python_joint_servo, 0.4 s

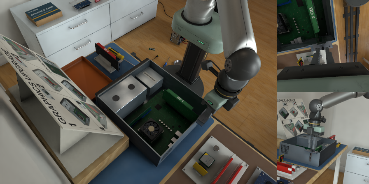R joints -24 46 25 73 -20 66 -32, 532 392 121, 0 0 -100, -99 13 0, 16. Torso joints 470. Camera 961 449 693, -44 -39 -81, -71 70 5
arm.servo_j([-0.421, 0.801, 0.440, 1.268, -0.347, 1.145, -0.558])
arm.gripper.move(0.016)
torso.move(0.470)

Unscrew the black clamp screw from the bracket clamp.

arm.servo_j([-0.516, 0.770, 0.270, 1.266, -0.209, 1.131, 0.229])
torso.move(0.469)
